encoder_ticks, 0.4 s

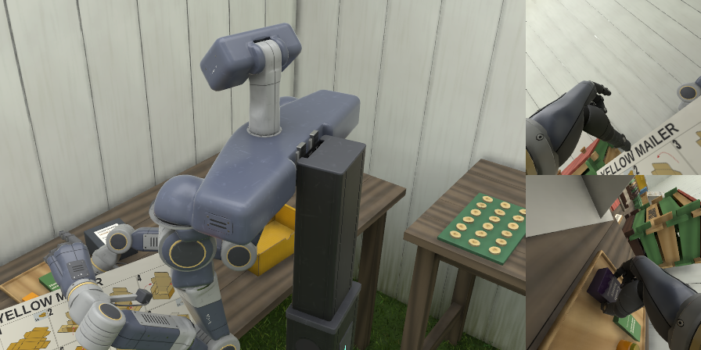R joints -46 28 20 65 14 -52 -66, 514 131 830, 38 -3 -93, 19 98 5, 34, tips 15 12 124, 15 78 125, 6 44 71, -10 40 63, -21 39 57. L joints 35 -3 34 130 100 -93 -62, 349 268 1148, 78 -32 -54, -41 38 -83, 72, tips 15 12 123, 15 -106 123, 6 -44 75, -10 -40 66, -21 -39 60. Torso joints 649. Base. Camera -449 925 1904, 40 -77 -50, -88 -47 0
1523,2366,2280,2788,2205,1455,1296,34,15,12,124,15,78,125,6,44,71,-10,40,63,-21,39,57,2447,2009,2433,3527,3183,991,1341,72,15,12,123,15,-106,123,6,-44,75,-10,-40,66,-21,-39,60,649,0,0,2048

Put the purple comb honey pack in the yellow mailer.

1515,2360,2296,2957,2186,1297,1326,19,15,26,123,16,64,123,6,44,66,-10,40,58,-21,40,54,2448,2008,2434,3528,3184,991,1342,72,15,11,123,15,-105,124,6,-43,75,-10,-40,67,-21,-38,61,649,0,0,2048
